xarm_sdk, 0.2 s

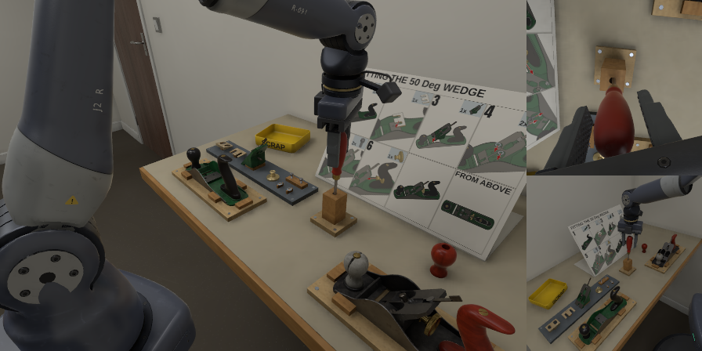R 466 -255 175, 5 1 -100, -99 10 -5, 48. Base. Camera -90 -360 464, 77 37 -51, 40 -92 -7
arm.set_servo_cartesian([465.8, -255.2, 174.8, -177.4, 1.1, -95.6])
arm.set_gripper_position(368)
base.move(0.0, 0.0, 0.0)

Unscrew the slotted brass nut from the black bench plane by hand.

arm.set_servo_cartesian([463.2, -268.4, 178.9, -178.3, 0.8, -98.8])
